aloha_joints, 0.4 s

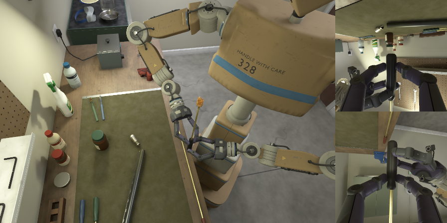R joints 63 58 -117 122 21 -12 -35, 371 -118 214, 53 77 -37, -82 57 1, 11, tips 0 -13 145, 0 14 146. L joints 56 14 -120 89 31 -14 -30, 371 -107 165, 41 -88 -26, 91 42 0, 13, tips 0 15 145, 0 -14 146. Torso joints 720. Camera 744 -20 918, -51 -29 -81, -55 83 5
[0.983, 0.246, -2.096, 1.557, 0.540, -0.242, -0.531, 0.10, 0.000, 0.015, 0.145, 0.000, -0.014, 0.146, 1.094, 1.013, -2.046, 2.136, 0.373, -0.210, -0.617, 0.09, 0.000, -0.013, 0.145, 0.000, 0.014, 0.146, 0.720]

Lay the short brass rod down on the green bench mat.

[0.983, 0.246, -2.096, 1.557, 0.539, -0.242, -0.529, 0.09, 0.000, 0.017, 0.145, 0.000, -0.015, 0.146, 1.093, 1.014, -2.047, 2.136, 0.373, -0.210, -0.618, 0.00, 0.000, 0.013, 0.130, 0.000, -0.025, 0.121, 0.720]
